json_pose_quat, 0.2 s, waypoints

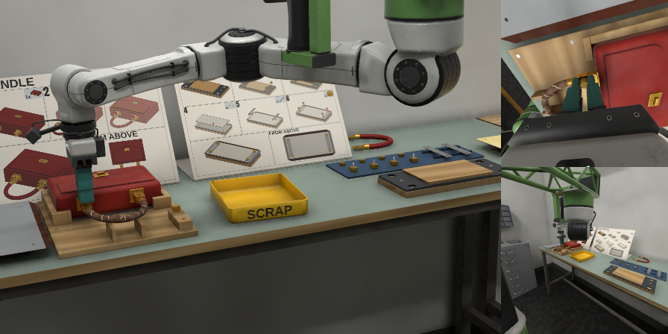R 737 519 59, 0 0 -100, 97 -23 0, 14. Base. Camera -758 1047 563, 82 -50 -28, -53 -85 -4
{"arm": {"position": [0.737, 0.519, 0.059], "rotation": [0.000, -0.785, -0.619, 0.001], "gripper": 0.014}, "base": [0.000, 0.000, 0.000]}

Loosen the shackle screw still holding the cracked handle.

{"arm": {"position": [0.736, 0.519, 0.060], "rotation": [0.000, -0.781, -0.625, 0.001], "gripper": 0.029}}
